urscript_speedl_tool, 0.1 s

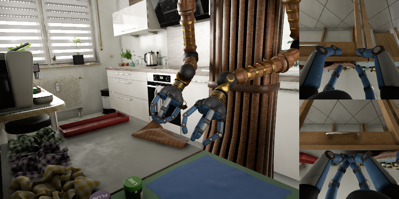R 19 297 890, -57 71 -42, 2 -50 -87, 8, tips 0 -16 175, 8 -1 173, 0 12 174, -10 0 174. L 168 331 766, -57 71 -42, 82 50 -27, 68, tips 0 43 179, 44 0 179, 0 -44 179, -44 0 179. Base. Camera 1100, -1 22 98, 100 5 0

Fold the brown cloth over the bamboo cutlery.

speedl(in_tool([-0.017, 0.021, -0.051, 0.00, 0.00, 0.00]), a=5) # right
rq_move(255) # right
set_thumb([0.000, 0.010, -0.004]) # right
set_index([0.000, 0.000, 0.000]) # right
set_middle([0.000, 0.000, 0.000]) # right
set_ring([0.012, 0.008, -0.002]) # right
speedl(in_tool([0.000, 0.000, 0.000, 0.00, 0.00, 0.00]), a=5) # left
rq_move(166) # left
set_thumb([0.000, 0.000, 0.000]) # left
set_index([0.000, 0.000, 0.000]) # left
set_middle([0.000, 0.000, 0.000]) # left
set_ring([0.000, 0.000, 0.000]) # left
set_base([0.000, 0.000, 0.00])
